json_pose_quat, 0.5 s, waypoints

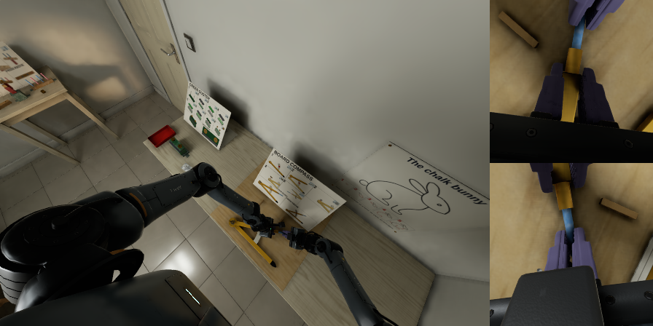R 393 -105 32, -1 43 -90, 88 44 20, 8. L 362 -38 34, 19 -39 -90, -89 -45 0, 21. Base. Camera 210 38 1010, 36 28 -89, 61 -79 0
{"right": {"position": [0.393, -0.105, 0.032], "rotation": [0.118, -0.496, -0.840, -0.186], "gripper": 0.008}, "left": {"position": [0.362, -0.038, 0.034], "rotation": [0.119, 0.830, -0.511, 0.190], "gripper": 0.021}, "base": [0.000, 0.000, 0.000]}

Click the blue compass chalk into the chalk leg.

{"right": {"position": [0.397, -0.113, 0.033], "rotation": [0.130, -0.491, -0.839, -0.194], "gripper": 0.005}, "left": {"position": [0.364, -0.045, 0.034], "rotation": [0.122, 0.827, -0.512, 0.197], "gripper": 0.000}}
